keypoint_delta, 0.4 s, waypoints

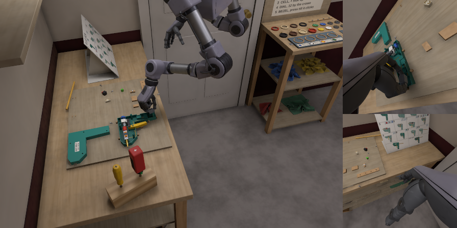R -12 796 1462, 11 82 -56, -83 39 41, 96, tips 15 -12 123, 26 105 124, 5 106 125, -16 106 122, -40 102 103. L -139 924 1036, 32 94 -12, 85 -22 47, 14, tips 15 -26 124, 22 -65 125, 5 -45 63, -12 -42 56, -28 -39 51. Base. Camera 1846, -2 68 73, 100 4 0

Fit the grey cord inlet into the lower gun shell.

R500500500 L500510500488503494511497507t503480495i498519493m500500500r500501500l500500500 B500500500
